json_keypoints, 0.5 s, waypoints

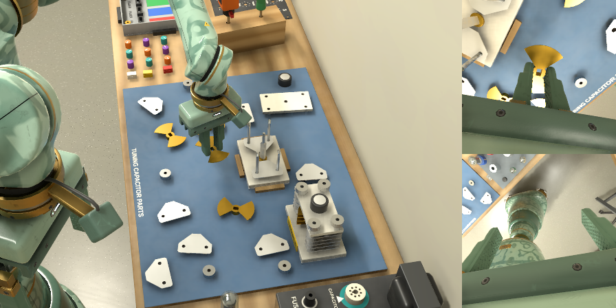R 385 -220 1308, 0 0 -100, 0 -100 0, 110. L 364 316 943, 1 0 -100, -67 -74 0, 16. Base. Camera 663 -512 1864, -20 65 -73, 95 30 0
{"right": {"points": [385.2, -220.5, 1428.1, 384.6, -155.5, 1308.1, 384.7, -285.5, 1308.0]}, "left": {"points": [362.8, 316.1, 1062.7, 351.5, 302.5, 942.7, 376.0, 329.5, 942.8]}, "base": [0.0, 0.0, 0.000]}

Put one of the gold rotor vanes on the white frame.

{"right": {"points": [385.7, -220.6, 1427.9, 385.0, -155.6, 1307.9, 385.1, -285.6, 1307.8]}, "left": {"points": [471.8, 350.6, 1111.8, 467.9, 341.0, 991.9, 476.0, 359.4, 991.8]}}
